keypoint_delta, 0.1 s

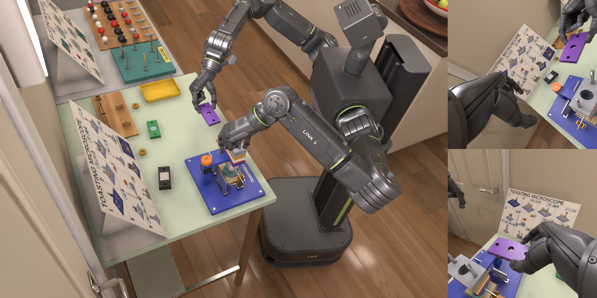R -4 790 830, 25 84 -49, -88 -1 -48, 22, tips 14 16 104, 12 63 105, 5 38 53, -9 36 47, -18 35 43. L 75 755 651, 0 100 0, 100 0 5, 33, tips 13 -8 105, 12 -70 105, 5 -37 62, -9 -34 56, -18 -33 50. Base. Camera 1046, 5 76 64, 100 -6 0

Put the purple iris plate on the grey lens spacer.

R553472470485497486511497503t501514497i502486497m500500500r500500500l500500501 L500500500495500500504500500t500500500i500500500m500500500r500500500l501500499 B500500500
